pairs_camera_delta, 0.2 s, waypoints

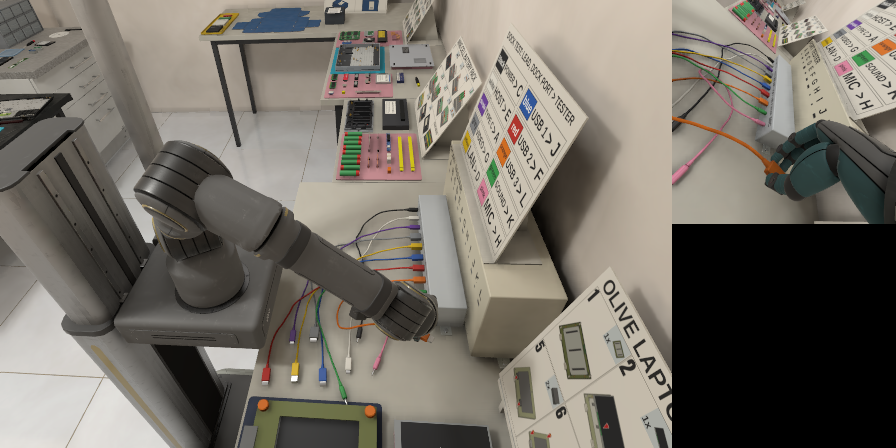R 152 192 730, 10 76 64, 54 -58 60, 11, tips 13 27 104, 20 50 105, 5 50 105. Base. Camera 776, -5 -74 -67

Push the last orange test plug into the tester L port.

position x=+0 y=-31 z=+7 rotation rx=-0.4 ry=-9.2 rz=-7.8 grip=-10 thumb thumb_x=+2 thumb_y=+19 thumb_z=-7 index index_x=-2 index_y=-8 index_z=-3 middle middle_x=+0 middle_y=-8 middle_z=-4 | base forward=+0 left=-1 turn_left=+0.0
